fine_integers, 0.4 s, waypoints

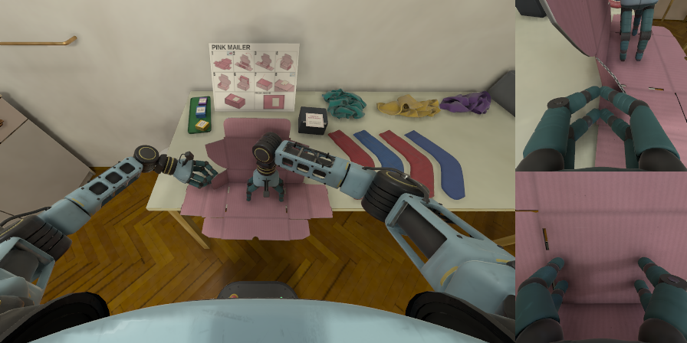R 444 -27 798, -11 0 -99, 2 100 0, 100, tips 19 -58 131, 19 58 131, -19 58 131, -19 -58 131. L 503 171 819, 8 -81 -59, -100 -10 0, 0, tips 19 4 131, 19 -8 131, -19 -8 130, -19 5 131. Base. Head 0 54. Camera 121 1 1390, 58 0 -81, 0 -100 0
44370,-2653,79780,-267,-30272,-32,10014,1911,-5821,13132,1857,5813,13070,-1857,5813,13121,-1857,-5830,13103,50292,17061,81869,17462,-15862,8924,0,1852,445,13075,1857,-845,13069,-1857,-786,13049,-1857,493,13082,0,0,0,-16,9499

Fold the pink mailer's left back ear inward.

44292,-2734,78665,-366,-30041,37,10002,1904,-5826,13127,1857,5822,13062,-1857,5991,13130,-1857,-5528,13124,47476,12793,82904,20998,-14501,8768,48,1852,347,12976,1857,-535,12874,-1857,-486,12849,-1857,190,12880,1,1,1,-21,9499
